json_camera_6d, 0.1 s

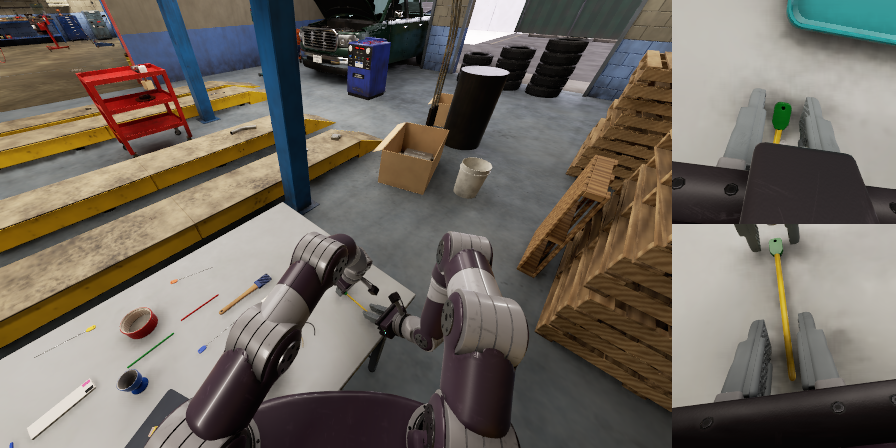R 116 296 829, -58 2 81, 71 -48 51, 25. L 26 237 897, -18 58 80, 71 -49 51, 31. Base. Camera 807, 0 -73 -69
{"right": {"position": [0.116, 0.296, 0.829], "rotation": [-0.401, -0.876, -0.269, 0.709, -0.483, 0.514], "gripper": 0.025}, "left": {"position": [0.026, 0.237, 0.897], "rotation": [-0.684, -0.655, 0.320, 0.707, -0.488, 0.512], "gripper": 0.031}, "base": [0.000, 0.000, 0.000]}

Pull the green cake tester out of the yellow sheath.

{"right": {"position": [0.116, 0.300, 0.832], "rotation": [-0.402, -0.876, -0.268, 0.710, -0.483, 0.513], "gripper": 0.025}, "left": {"position": [0.026, 0.241, 0.902], "rotation": [-0.685, -0.656, 0.319, 0.707, -0.490, 0.510], "gripper": 0.031}, "base": [0.000, 0.000, 0.000]}
